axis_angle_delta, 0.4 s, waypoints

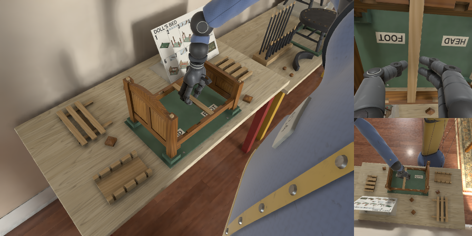R 470 -615 869, 2 4 -100, 39 92 5, 27, tips 0 -25 176, 15 24 177, -15 25 177. Base. Camera 206 165 1694, 26 -59 -77, -91 -42 2

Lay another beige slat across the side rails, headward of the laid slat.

position: 0.2 0.1 1.6; rotation: -0.61 0.43 0.66 0.8; gripper: 3.4; thumb: 0.0 -0.5 0.1; index: 0.0 0.4 0.1; middle: 0.0 0.4 0.1
base: 0.0 0.0 0.0
